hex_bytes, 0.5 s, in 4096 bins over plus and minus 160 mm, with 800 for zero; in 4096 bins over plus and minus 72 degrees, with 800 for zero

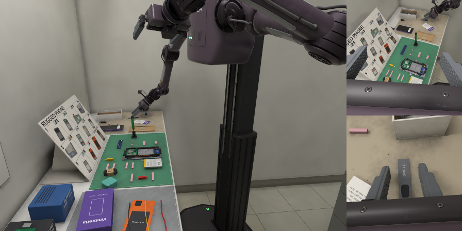R -287 531 1512, -74 65 -16, -22 0 98, 42. L -56 6 721, -44 45 78, 89 13 43, 110. Base. Camera 562, 0 34 94, 100 0 0

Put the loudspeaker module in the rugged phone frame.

7617E08857F581C7F7BEC7F07FC7E9800800800000800800800
